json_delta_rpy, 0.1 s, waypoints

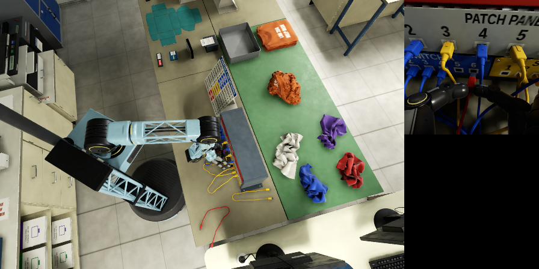R 449 -464 46, 60 -55 -58, -69 -73 -3, 7, tips 0 -18 158, 30 128 154, 0 12 160, -30 126 156. Camera -26 -639 1659, 30 22 -93, 48 -88 -5

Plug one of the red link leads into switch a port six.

{"arm": {"position": {"x": 3.7, "y": -2.7, "z": 0.0}, "rotation": {"roll": 0.6, "pitch": 0.6, "yaw": 0.6}, "grip": 0.00, "thumb": {"thumb_x": 0.0, "thumb_y": 7.3, "thumb_z": -3.0}, "index": {"index_x": 0.0, "index_y": -1.7, "index_z": 1.9}, "middle": {"middle_x": 0.0, "middle_y": -10.7, "middle_z": -5.7}, "ring": {"ring_x": 0.0, "ring_y": -0.8, "ring_z": 0.7}}}
